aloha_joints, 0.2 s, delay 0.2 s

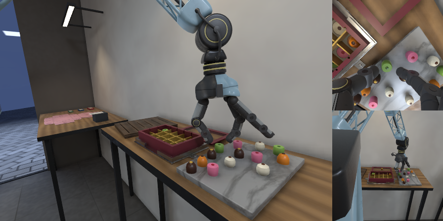R joints 31 45 -10 94 10 38 6, 637 -455 65, 4 -5 -100, 62 -78 7, 35, tips 0 -30 176, 30 124 158, 0 28 178, -30 120 161. Torso joints 569. Camera 221 -690 232, 66 73 -18, 73 -68 -6
[0.540, 0.779, -0.174, 1.644, 0.176, 0.669, 0.102, 0.23, 0.000, -0.030, 0.176, 0.030, 0.124, 0.158, 0.000, 0.028, 0.178, -0.030, 0.120, 0.161, 0.569]

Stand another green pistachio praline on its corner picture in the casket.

[0.542, 0.802, -0.170, 1.645, 0.180, 0.643, 0.099, 0.21, 0.000, -0.028, 0.176, 0.030, 0.125, 0.157, 0.000, 0.025, 0.178, -0.030, 0.125, 0.157, 0.569]
